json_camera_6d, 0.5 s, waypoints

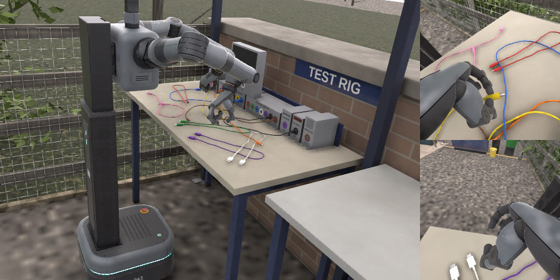R 51 -64 1555, 19 98 1, -95 19 -23, 18, tips 17 22 108, 26 70 109, 6 44 75, -13 40 67. L -5 -271 2141, 15 65 74, 98 -21 -2, 0, tips 17 -34 108, 25 -55 109, 6 -45 63, -14 -43 56. Base. Camera 1568, 7 -91 -41
{"right": {"position": [0.051, -0.064, 1.555], "rotation": [0.231, -0.038, -0.972, -0.954, 0.187, -0.234], "gripper": 0.018, "thumb": [0.017, 0.022, 0.108], "index": [0.026, 0.070, 0.109], "middle": [0.006, 0.044, 0.075], "ring": [-0.013, 0.040, 0.067]}, "left": {"position": [-0.005, -0.271, 2.141], "rotation": [-0.145, -0.729, 0.669, 0.978, -0.209, -0.015], "gripper": 0.000, "thumb": [0.017, -0.034, 0.108], "index": [0.025, -0.055, 0.109], "middle": [0.006, -0.045, 0.063], "ring": [-0.014, -0.043, 0.056]}, "base": [0.000, 0.000, 0.000]}

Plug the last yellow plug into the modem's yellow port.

{"right": {"position": [0.051, -0.064, 1.555], "rotation": [0.231, -0.038, -0.972, -0.954, 0.187, -0.234], "gripper": 0.018, "thumb": [0.017, 0.022, 0.108], "index": [0.026, 0.070, 0.109], "middle": [0.006, 0.044, 0.075], "ring": [-0.013, 0.040, 0.067]}, "left": {"position": [0.059, -0.258, 2.159], "rotation": [0.351, -0.692, 0.631, 0.860, -0.028, -0.509], "gripper": 0.000, "thumb": [0.019, -0.046, 0.102], "index": [0.024, -0.043, 0.102], "middle": [0.006, -0.045, 0.063], "ring": [-0.013, -0.043, 0.056]}, "base": [0.000, 0.000, 0.000]}
